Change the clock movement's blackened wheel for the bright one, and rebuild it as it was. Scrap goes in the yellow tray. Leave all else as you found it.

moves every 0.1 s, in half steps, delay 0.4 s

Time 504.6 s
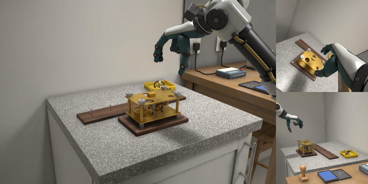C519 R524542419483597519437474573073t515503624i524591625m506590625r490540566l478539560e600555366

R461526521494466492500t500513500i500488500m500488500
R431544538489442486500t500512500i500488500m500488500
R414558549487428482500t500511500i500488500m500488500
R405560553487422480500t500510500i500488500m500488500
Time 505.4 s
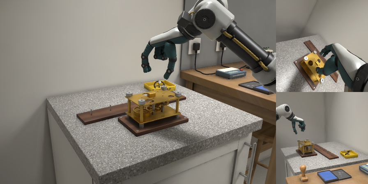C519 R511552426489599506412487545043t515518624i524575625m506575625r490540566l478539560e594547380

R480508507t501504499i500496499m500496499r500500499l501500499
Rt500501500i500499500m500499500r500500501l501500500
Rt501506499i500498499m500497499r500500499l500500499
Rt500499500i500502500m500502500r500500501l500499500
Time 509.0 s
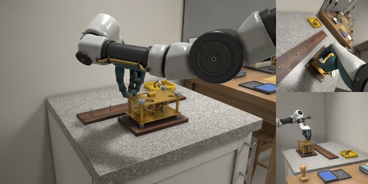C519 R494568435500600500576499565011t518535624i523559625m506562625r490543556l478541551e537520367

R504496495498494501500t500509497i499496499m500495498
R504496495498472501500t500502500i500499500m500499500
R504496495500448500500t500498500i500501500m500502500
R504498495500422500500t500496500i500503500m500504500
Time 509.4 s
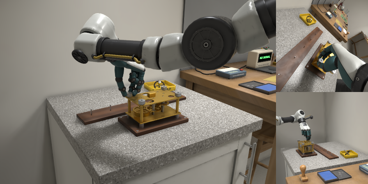C519 R494568434500600501580499559011t518534624i524559625m505561625r490543556l478541551e536520367

R505498496500406500500i500503500
R503498498500392500500
R504498499500380500500
R502496499501374502500i499500499
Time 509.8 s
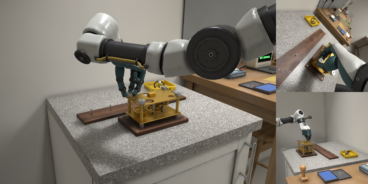C519 R494568434500600500566500575014t518532625i525561626m505562625r490543556l478541551e542530364

R502496499501370502500t499499500i499501500r500499502l500499501
R502496499501368502500r500498504l500500503
R502496499501372502500t498499500r500499504l500499503
R500496497501372502500i500501500m501500500r500500504
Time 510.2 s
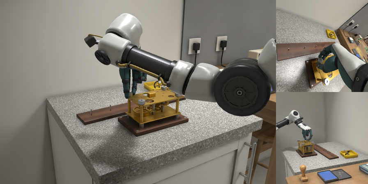C519 R495568434500600499500501600020t518530624i525563626m505565625r490543556l478541551e557544361

R500494497500374500500t498499500r500500504l501498503
R500496497498376501500r500501503l501498503
R500496500498378501500r500500502
R502496499498384501500r500500502l501500502
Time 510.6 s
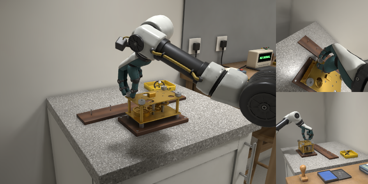C519 R495568434500600500425500566021t517529624i524564626m505565625r490541560l478541554e571547371

R500494497498394501500
R500494497498406501500r500499501
R499494498498418501500t499504500i500495500m500495500r500499502l500500502
R500494497500432500500
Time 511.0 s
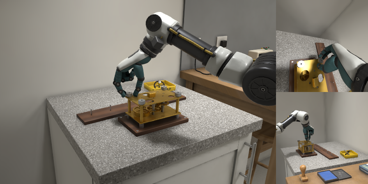C519 R495569434500600501400500491022t516529624i524565625m506565625r490542563l479538557e572537386

R502496496500446500500t500504500i500495500m500495500
R502496496500464500500t500499500i500499500m500495500
R502496496500496500500t500501499i500498499m500499499
R504496495502526499500t500508497i499495498m500498498r500500498l500501499
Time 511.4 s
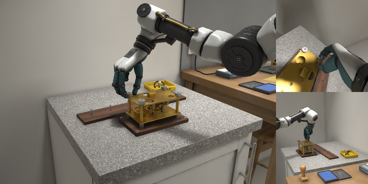C519 R494568435500600500423500436018t515530624i524563626m506563626r490540566l479539559e559522391

R505496496502550499500t501513497i499493498m500497498r500500497l501500497
R505494496500568500500t502513496m500496498
R504494495498578501500t503513497i499492498m500494498r500500497l501501497
R502496493500590500500t504514496i498491497m499493497r500500497l501500497
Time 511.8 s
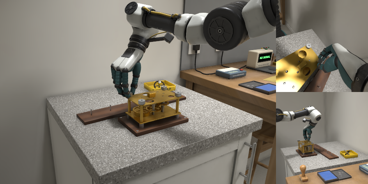C519 R494569435500600500434499425015t515531624i524561626m506559625r490540566l479539560e556518392

R501496494500604500500t505514496l500500498
R499496496500616500500t506513496m499491496r500500497l500500498
R500496497501620502500i498493498l500500498
R500496497501624502500t509513496r500501497l500501498
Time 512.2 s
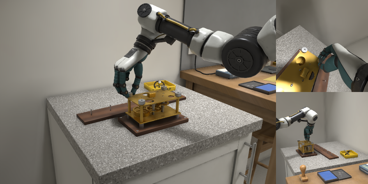C519 R495568435500600500408500460012t512534624i524560625m507561625r490540563l479540556e570534388

R500496497502626499500
R499496496502628499500
R498498494502628499500t508513496i498491497m500495498r500501498l500501499
R498498494502630499500
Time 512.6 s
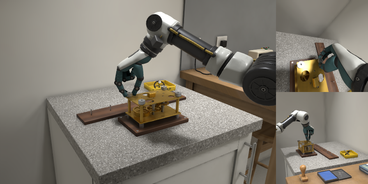C519 R495568434500600499405500533011t512534624i524560625m506560625r490540559l479539553e574545375

R496496495499630498500
R496496495499630498500t510513496i497490496m500497499r500501499l500501499
R495496496500624497500
R495496496500616497500
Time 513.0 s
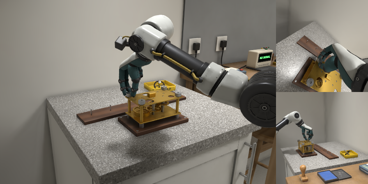C519 R495568434499600500461500592010t512534623i524561626m506557624r490541557l478541552e561546362

R495496496500600497500t511514496
R498496497500582500500
R500496497499558498500
R502496496499530498500t503514496m500492497
